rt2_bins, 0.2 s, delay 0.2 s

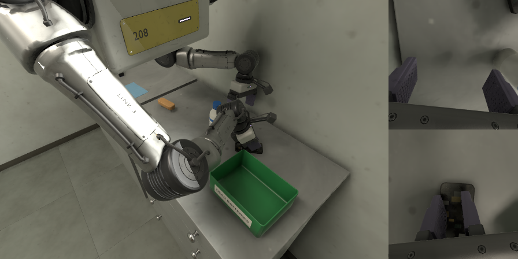R 251 205 28, 35 41 -85, 76 -65 0, 24. L 116 298 80, 8 -16 -98, -15 -98 15, 94. Base. Camera 497 -292 591, -55 48 -68, 69 72 -5

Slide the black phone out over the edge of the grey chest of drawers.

0 112 106 128 127 128 156 190 128 128 128 128 128 128 0 128 128 128
